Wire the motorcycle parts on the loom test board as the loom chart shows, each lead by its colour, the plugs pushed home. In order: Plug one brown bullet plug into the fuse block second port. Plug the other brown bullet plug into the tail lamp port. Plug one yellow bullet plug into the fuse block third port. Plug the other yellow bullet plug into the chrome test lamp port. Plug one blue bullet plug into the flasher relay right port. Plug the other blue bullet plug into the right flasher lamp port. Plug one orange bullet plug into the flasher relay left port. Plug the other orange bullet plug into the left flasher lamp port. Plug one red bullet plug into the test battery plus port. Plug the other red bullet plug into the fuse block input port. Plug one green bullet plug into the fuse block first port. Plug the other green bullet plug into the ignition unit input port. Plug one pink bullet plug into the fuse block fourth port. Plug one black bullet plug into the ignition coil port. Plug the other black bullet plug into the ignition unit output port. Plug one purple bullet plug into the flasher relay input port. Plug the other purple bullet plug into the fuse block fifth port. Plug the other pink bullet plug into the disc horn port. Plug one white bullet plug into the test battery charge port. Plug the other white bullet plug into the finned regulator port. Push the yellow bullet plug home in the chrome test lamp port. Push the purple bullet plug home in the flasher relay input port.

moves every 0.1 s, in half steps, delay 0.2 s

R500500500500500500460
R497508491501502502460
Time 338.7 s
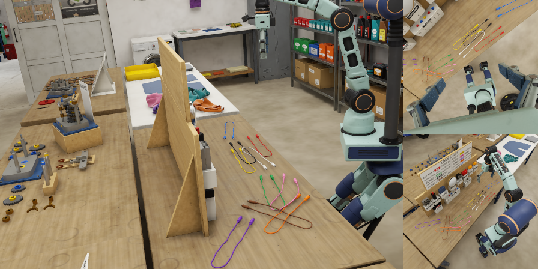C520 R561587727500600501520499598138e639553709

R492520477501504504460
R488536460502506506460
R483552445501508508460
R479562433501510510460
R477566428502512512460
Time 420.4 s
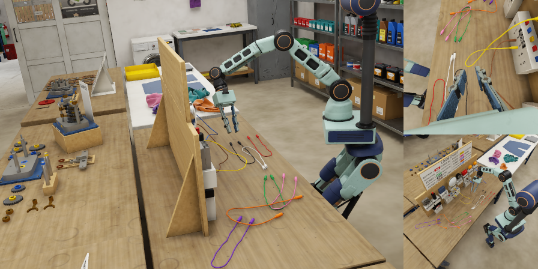C520 R521671729521582447412492453028e587578761

R533514442501464497500
R534514439501464497500
R536514441501464497500
R536512439502464499500e490516455
R536514439502464499500e494516451
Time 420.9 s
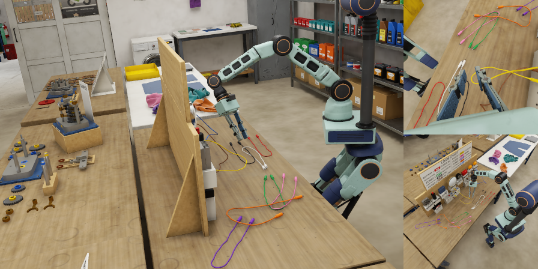C520 R531674713540582458434494425028e583583752

R536514439502464499500e492518454
R536514441501464497500e492522454
R536512439500464500500
R538514438500464500500
R538514438502464499500
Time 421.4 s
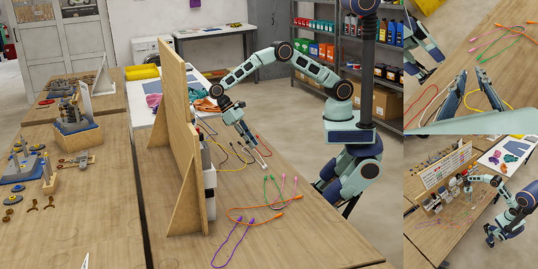C520 R541678696552582476463496407028e581588738

R538514438502464499500
R538514438502464499500
R538516438502462499500
R538516440502462499500
R540518439501464502500
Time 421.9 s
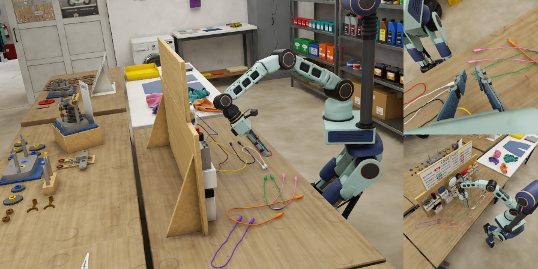C520 R551682679557582497497498400028e581596723

R540518439501466502500
R537520442502466499500
R532524446502470499500
R524526460500480500500
R515526478498488501500
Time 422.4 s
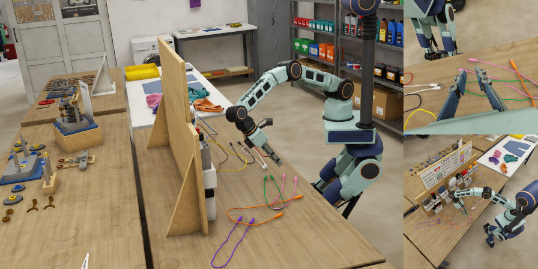C520 R562687662555582518531500405028e585608707

R507522491500494500500
hold
hold
hold
hold
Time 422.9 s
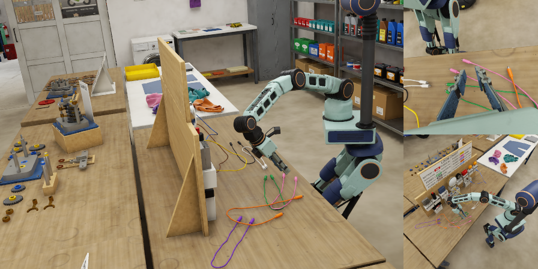C520 R565692658553582523539500408028e586611704

B500501500
B498504500
B496510500
B493518500
B490525500
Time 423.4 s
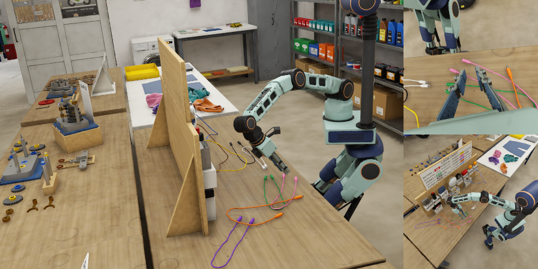C520 R565692656553582522539500408028e586611702

B488529500
B487531500
B486532500
B487531500
B489528500
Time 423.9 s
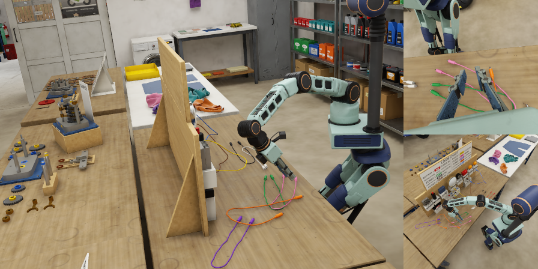C520 R568692639553582522539500408028e589611685

B490523500
B492517500
B496510500
hold
hold
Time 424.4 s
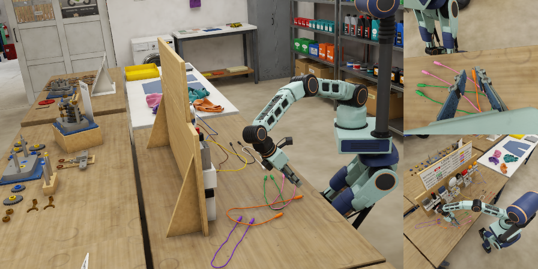C520 R571692627553582523539500408028e592611673

hold
hold
hold
R503518501500502500494
R505538502500506500500
R506548504500508500500
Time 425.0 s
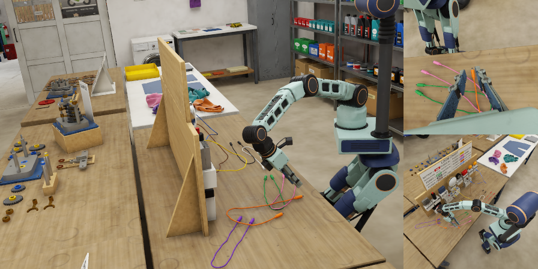C520 R571692627553582522539500408028e591611673

R505548502498508501500
R503542501
R500534500
R500524500
R500514500
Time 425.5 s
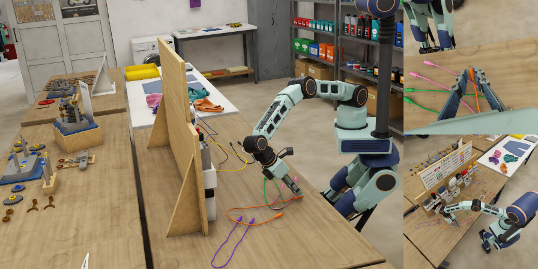C520 R572704628554582519534500406022e589615674

R500506500
hold
R500504500500502500478
hold
R502504499500500500500
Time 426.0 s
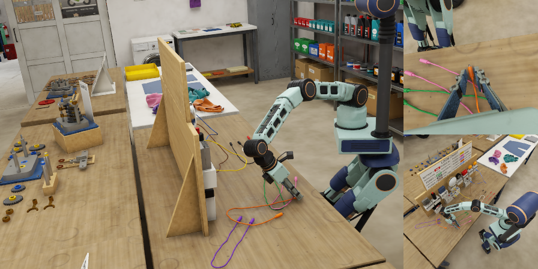C520 R572707628554582519534500406022e589616673

hold
hold
hold
hold
hold
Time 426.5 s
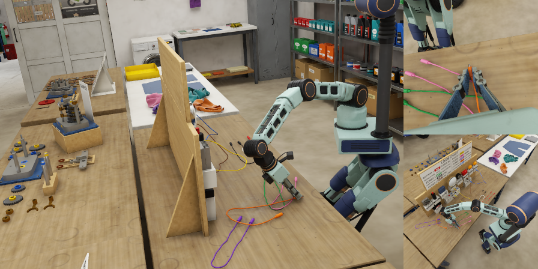C520 R572707628554582519533500406011e589616673

R501482497
R499458498500504500500
R494430500501514497500
R488414502502524493500
R482406504501532491500
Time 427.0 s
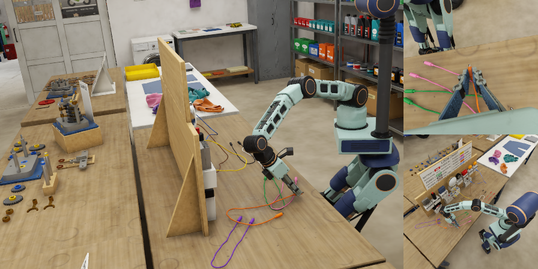C520 R571698627555582517529500404011e590611675

R484404503501534491500
R489406504500534489500
R489408504500536489500
R487412505500536489500e503462533
R484412503499534490500
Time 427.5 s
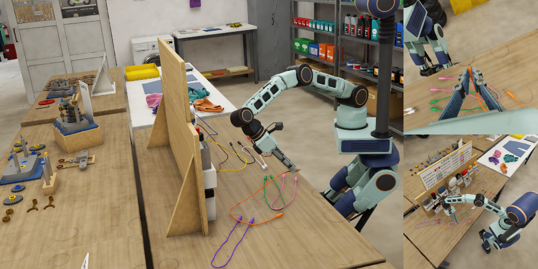C520 R567672628564577498496500400011e588600686

R477412502499534492500
R475410500497536491500
R475408496497536491500
R475408494497534491500
R477406489495534491500
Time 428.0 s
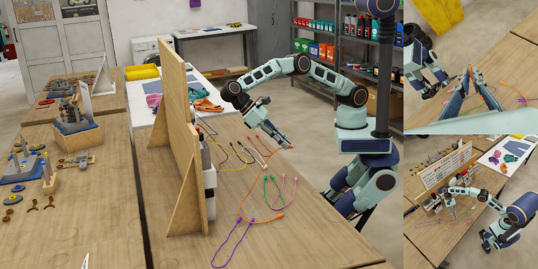C520 R561647629565571474463500407011e589592695

R482406485495536493500
R489402481495536493500
R494400477494536494500
R493402475494536494500
R494402472494536494500
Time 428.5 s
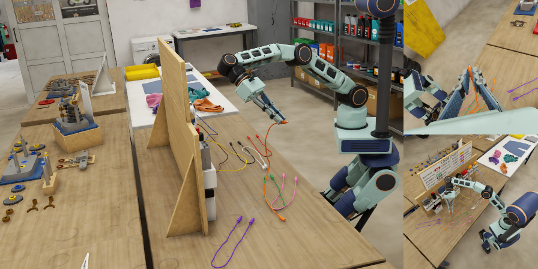C520 R557621624557566450434500425011e593582702

R493404468492536494500
R490404465492534494500
R486402460492536494500e532474499
R483404457490536497500
R490406459490536497500
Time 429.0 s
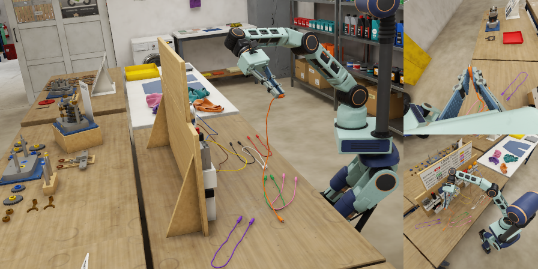C520 R555594615540559430413500451011e602573705

R498406465490536497500
R508404469491534499500
R515412478496530499500
R515442499503526501500
R512480521509522501500
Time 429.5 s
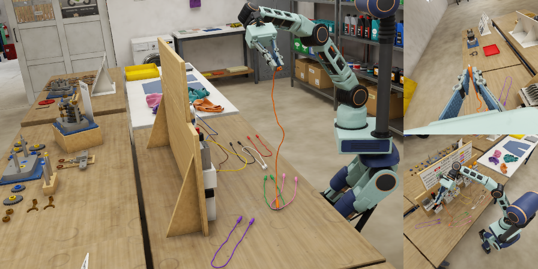C520 R555568606516553417402500481011e613565706

R501514532513522502500
R486540532518526502500
R469548519517526500500
R457542511516522498500
R464534506513516500500
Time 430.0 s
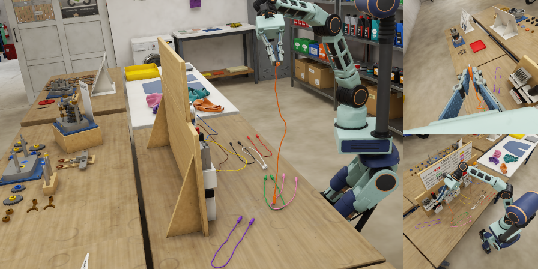C520 R553572612496563423400499505011e626558710

R482526509508510499500
R498510507
R499502503503502501500
hold
hold
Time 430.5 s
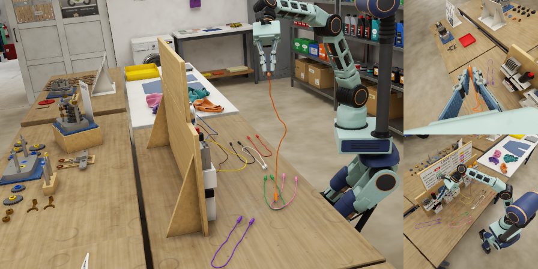C520 R548577614490569428401499513011e625558709

hold
hold
hold
hold
B501497500
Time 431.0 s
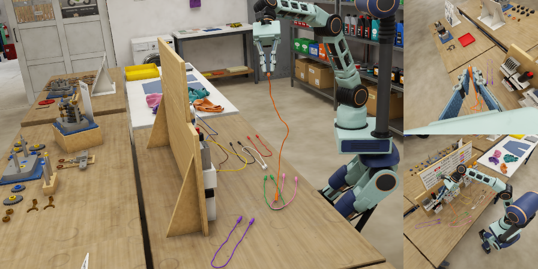C520 R548577614490569428401499513011e625558709

B503494500
B504489500
B506485500
B508481500
B509478500
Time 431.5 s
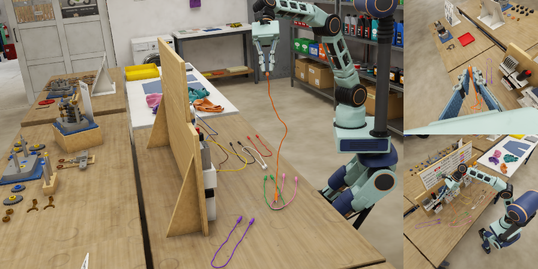C520 R547577618490569428401499513011e624558713

B510474500
B511472500
B513469500
B514466500
B514464500
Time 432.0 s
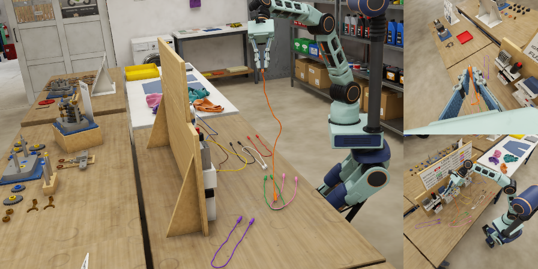C520 R544577634490569428401499513011e621558729

B514464500
B515463500
B515463500
B515463500
B515464500
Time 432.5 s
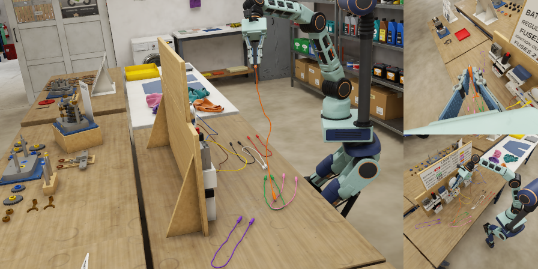C520 R541577655490569428401499513011e618558750

B514465500
B513467500
B512469500
B511472499
B510475499
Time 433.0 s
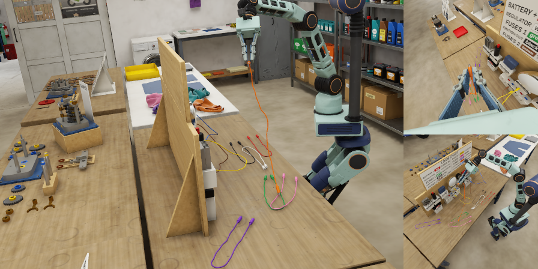C520 R537577675490569428401499513011e614558770

B509478500
B507483501
B505487500
B504491500
B502495500
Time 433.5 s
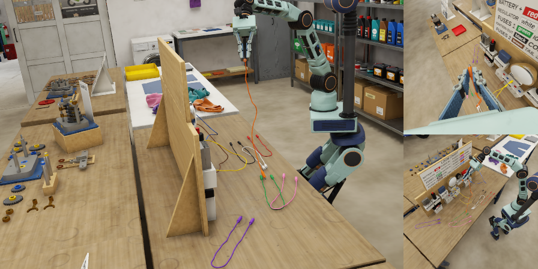C520 R535577687490569428401499513011e612558782

hold
hold
hold
hold
hold
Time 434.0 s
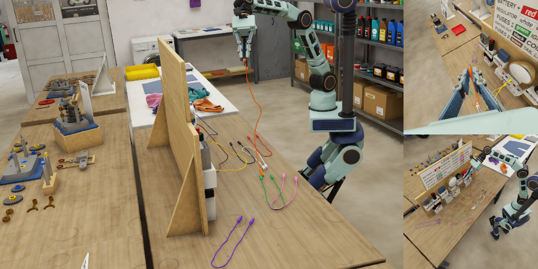C520 R535577688490569428401499513011e612558783

hold
hold
hold
hold
hold
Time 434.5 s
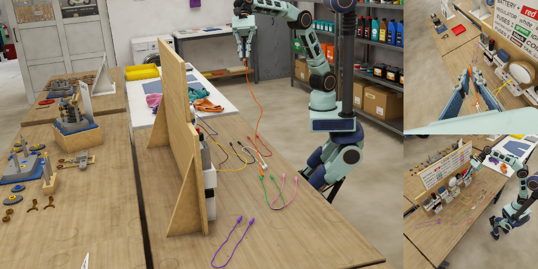C520 R535577688490569428401499513011e612558783

hold
hold
hold
hold
R497500520502506499500
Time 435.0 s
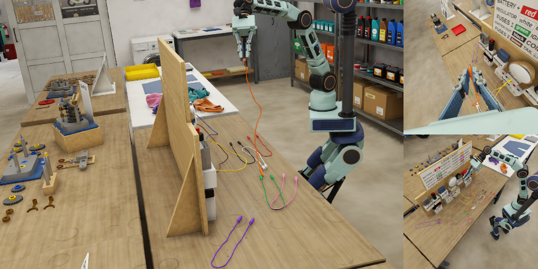C520 R535577688490569428401499513011e612558783

R491500546504512499500
R487496570506520500500
R483498584510528499500
R484498593513534495500
R481498598513536493500
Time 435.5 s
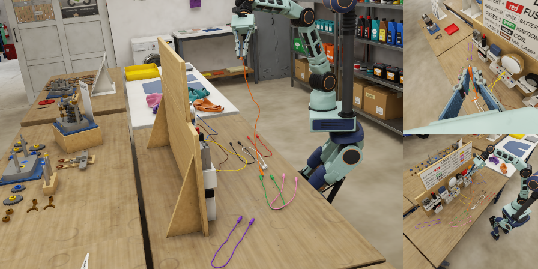C520 R532577702480572433404499527011e619555789

R479500598513536493500
R479500596513536493500
R478498595511536494500
R478498595511534494500
R478500595510534492500
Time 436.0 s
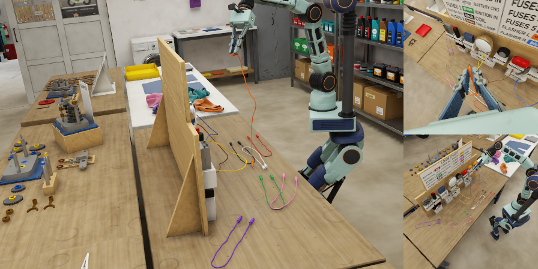C520 R526577729464579451419499559011e628552794

R479500596509536490500
R479498596509536490500
R476498595509536490500
R476500593507536489500
R476500595507534489500
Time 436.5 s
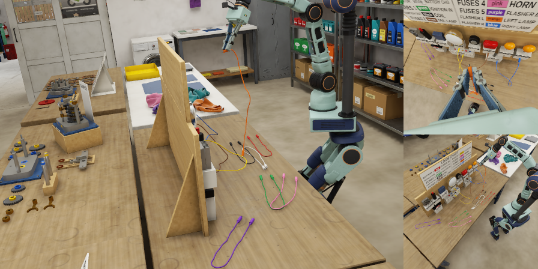C520 R520576756458586471443499582011e627552796

R478500599504530494500
R478500599502526499500
R481500602499518504500
R480500607497510510500
R481500608496508512500
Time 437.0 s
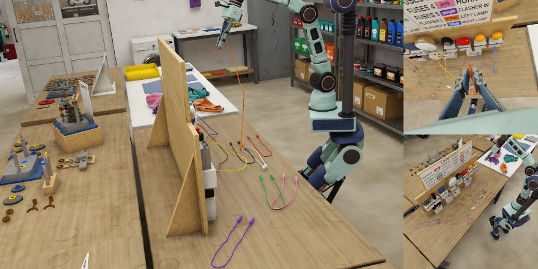C520 R514576783455588484466499594011e624553798

R481500608498508511500
R480500607498508513500
R480504607498508513500
R481504608498510513500
R480512607498510511500
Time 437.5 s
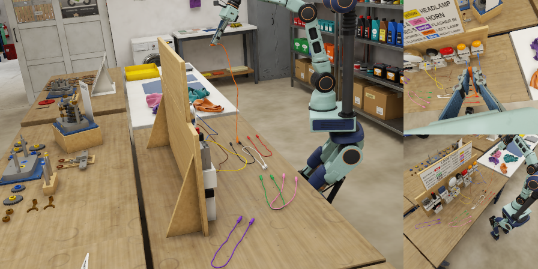C520 R508576813444582485473499596011e626552803

R478528595498508511500
R480546575498506511500
R484568539500506506500
R491584503
R494590466
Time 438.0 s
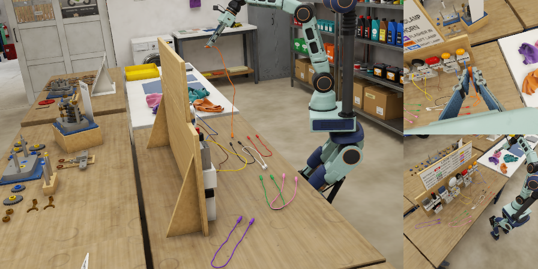C520 R503587835436576487479500598011e625553807

R497590444501500497500
R501586432501500496500
R503586429501500496500
R502584427
R503584429501500496500
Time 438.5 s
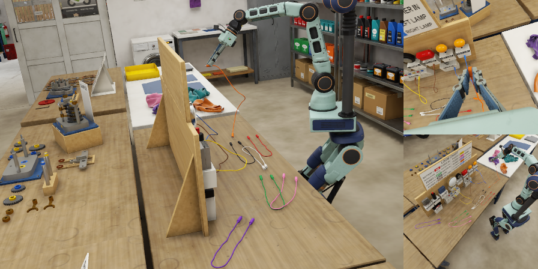C520 R502611821437577488480499598011e630552804

R503584429
R503582431501500497500
R505584428501500497500
R503584429501500496500
R501584430
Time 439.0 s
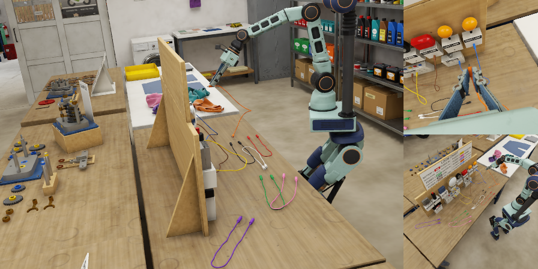C520 R503635801439578488480499598011e628552801

R501582432
R500584432501498497500e458512472
R493584432501498496500
R484586436
R477586440499500498500
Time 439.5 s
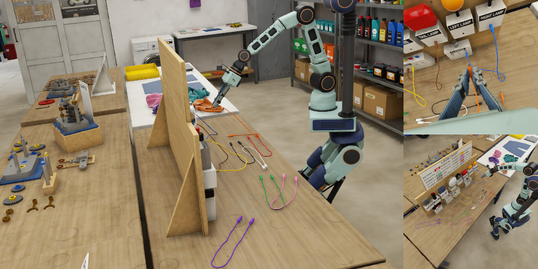C520 R502658782442580488479499598011e617555795

R467584444499500498500
R457584449501500497500
R444582460501500497500
R436578469
R435566478
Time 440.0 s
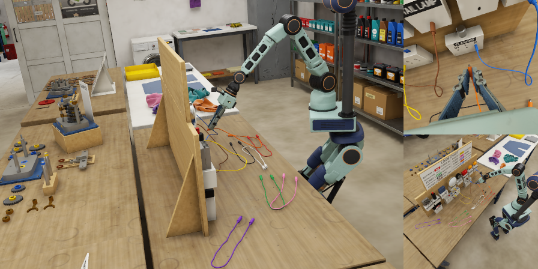C520 R492682767444582489479499598011e596566784

R440554487
R455538493
R469522496
R483508500
hold
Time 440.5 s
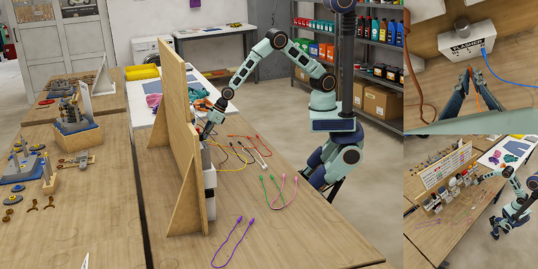C520 R478696763444582489479499598011e582579780

hold
hold
R484498503
R469498509
R468500507
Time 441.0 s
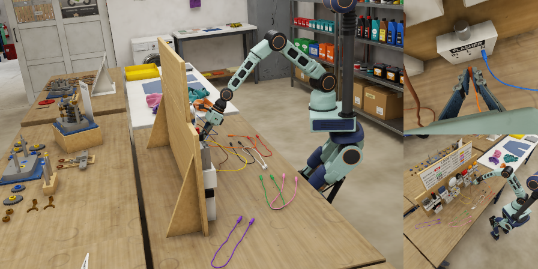C520 R476695764443582489479499598011e581580781

R475498502499500503500
R482498498
R484500497
R484500497
R482498498
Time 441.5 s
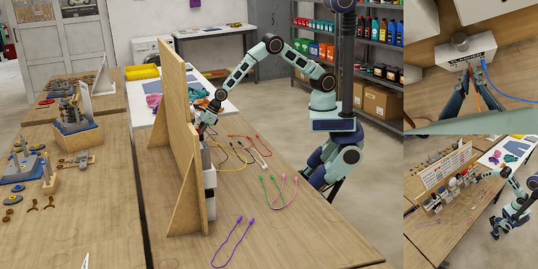C520 R470695764443581489479499598011e578584781

R480496497
R477496495
hold
R482498496
hold
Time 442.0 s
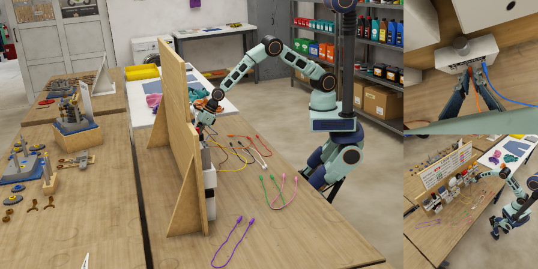C520 R467695764445583489479499598011e576586780

hold
R496498499
R504498501
R504498501
R504498501
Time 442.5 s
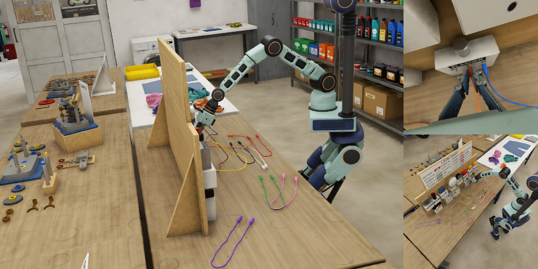C520 R467696764443581489479499598011e577585781

hold
hold
R504498501499500498517
hold
hold
hold
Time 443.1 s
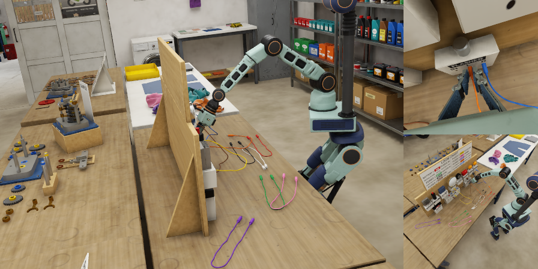C520 R468695764443582489479499598023e577585781

R507494502
R523482505
R539464508
R555448510
R567438515500502500500
